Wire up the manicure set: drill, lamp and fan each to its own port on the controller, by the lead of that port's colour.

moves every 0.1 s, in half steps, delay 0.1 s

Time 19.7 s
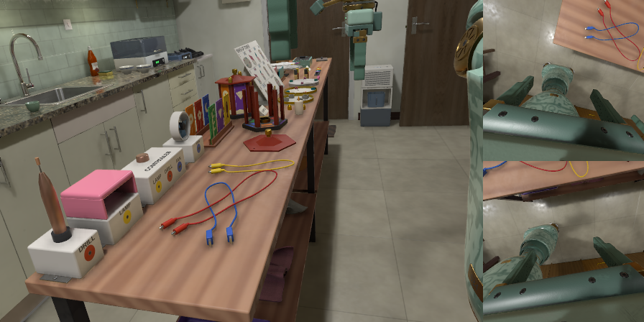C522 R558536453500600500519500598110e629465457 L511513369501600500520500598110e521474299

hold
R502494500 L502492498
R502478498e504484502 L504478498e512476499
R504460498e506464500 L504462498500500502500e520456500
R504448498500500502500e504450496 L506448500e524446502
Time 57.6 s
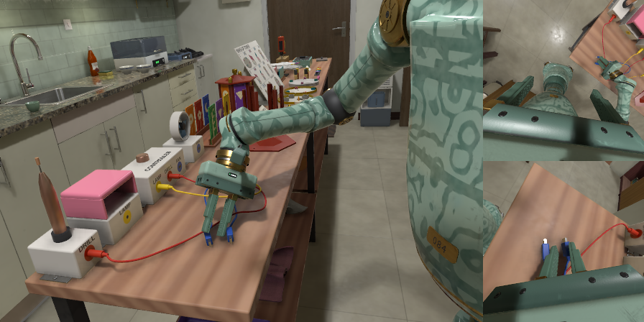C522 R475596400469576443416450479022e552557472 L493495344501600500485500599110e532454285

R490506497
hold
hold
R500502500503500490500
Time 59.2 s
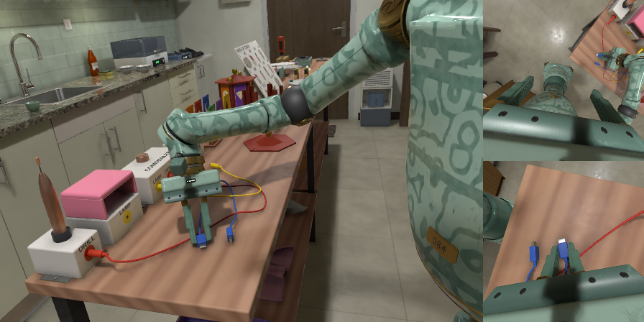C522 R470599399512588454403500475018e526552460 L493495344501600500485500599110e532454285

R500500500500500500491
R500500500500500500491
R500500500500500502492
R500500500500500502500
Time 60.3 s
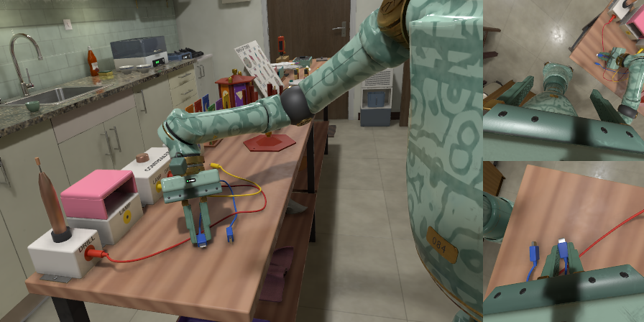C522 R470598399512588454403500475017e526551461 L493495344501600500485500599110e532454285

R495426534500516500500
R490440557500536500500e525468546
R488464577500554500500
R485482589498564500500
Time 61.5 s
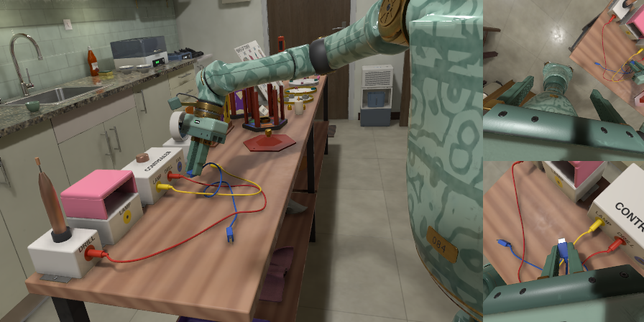C522 R461582445465588469435501576017e548527488 L493495344501600500485500599110e532454285

R491496596502568500500
R491494596500568500500
R491494594500568500500
R493494588502562500500
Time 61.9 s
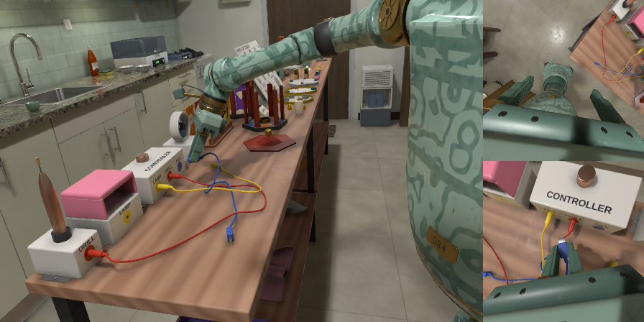C522 R459581465454588490479501598017e552517491 L493495344501600500485500599110e532454285

R494496576502554500500
R496496558500542500500
R499498538500528500500
R500498520502514500500
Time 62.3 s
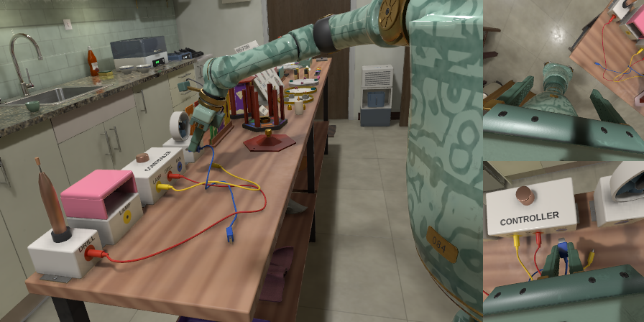C522 R457580481454589508519501598017e552516491 L493495344501600500485500599110e532454285

hold
hold
hold
hold
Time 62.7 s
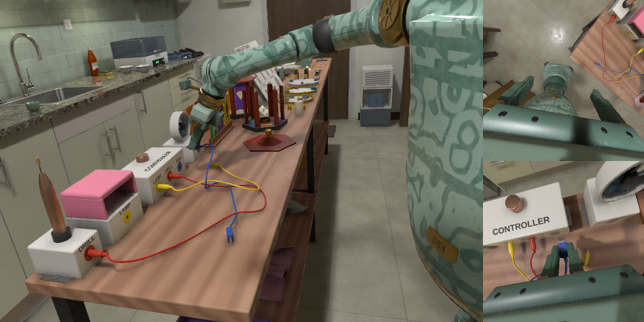C522 R457580483455588512525500597017e552517491 L493495344501600500485500599110e532454285

R498516494498500500500
R495534488
R491554481
R488558479
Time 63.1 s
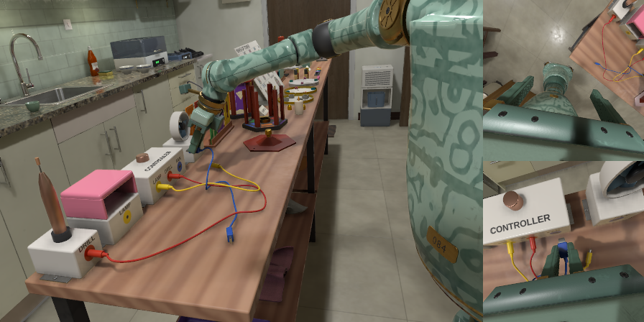C522 R457583482455589511525501597017e551520490 L493495344501600500485500599110e532454285

R481542486
R476522498
R476506502500500502500
R480500504
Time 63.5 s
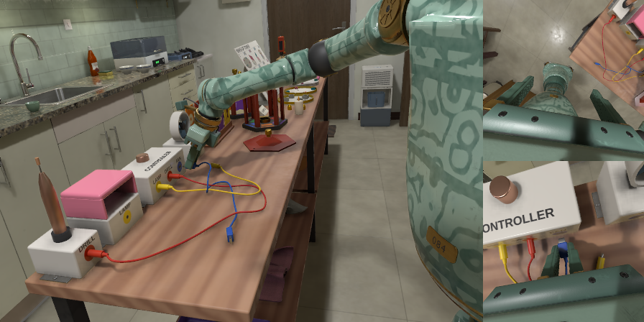C522 R453592480455589511525501597017e548531486 L493495344501600500485500599110e532454285

R484498505
R484498505
R479498506502500504500
R477498506
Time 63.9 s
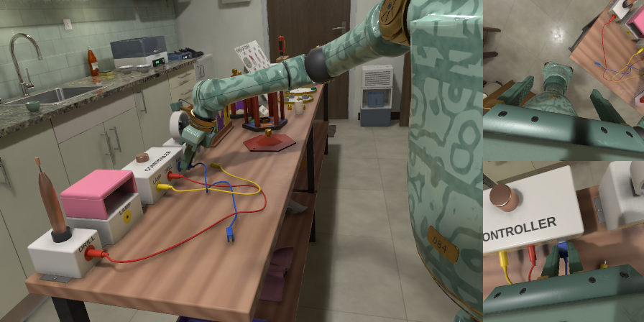C522 R450593480455589511525501597017e545534484 L494495344501600500485500599110e532454285

R484498505
hold
hold
R496498504500500502500
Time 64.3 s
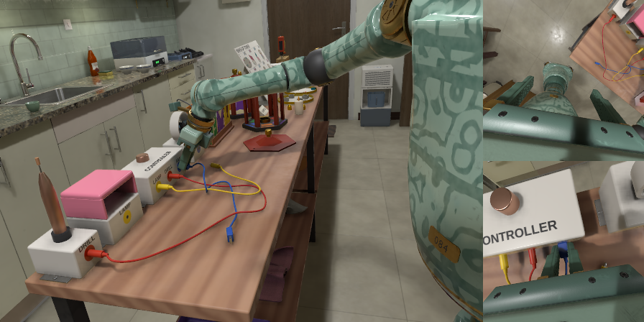C522 R449593480455589511525501597017e544535483 L494495344501600500485500599110e532454285

R504498500
R504498498
R504498498500500500500
hold
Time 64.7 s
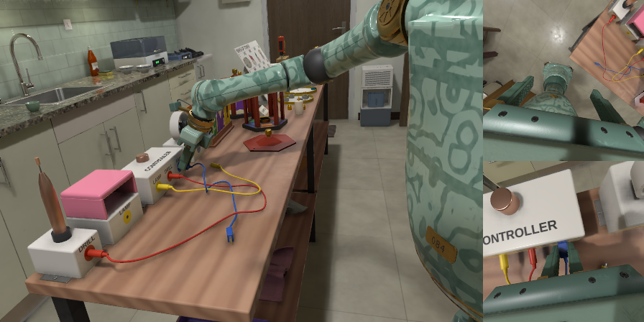C522 R449593480454588511525501597017e545534484 L493495344501600500485500599110e532454285

hold
R502498498500500500513
hold
hold
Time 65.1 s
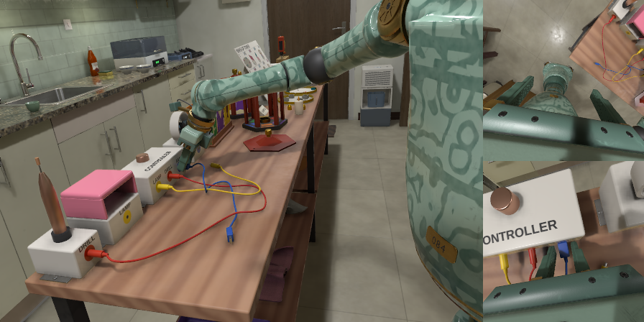C522 R449593480454588511525501597030e545534484 L493495344501600500485500599110e532454285

hold
R502498500
R506486498
R512472497
R524454500500502500500
